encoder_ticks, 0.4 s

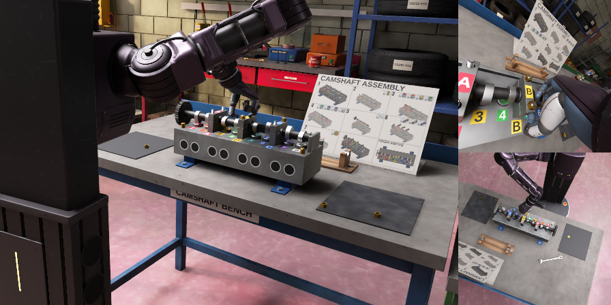R joints 128 44 -136 127 69 -80 124, 457 -215 162, 0 0 -100, 72 -69 0, 20, tips 11 17 90, 14 61 92, 5 37 56, -8 35 48, -18 34 44. Torso joints 641. Base. Camera -675 -611 445, 89 34 -31, 37 -93 5
3509,2548,506,3493,2833,1136,3463,20,11,17,90,14,61,92,5,37,56,-8,35,48,-18,34,44,641,0,0,2048

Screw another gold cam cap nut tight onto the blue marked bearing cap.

3563,2599,515,3511,2836,1163,3338,18,14,18,91,14,61,92,5,37,61,-8,34,54,-18,33,49,641,0,0,2048
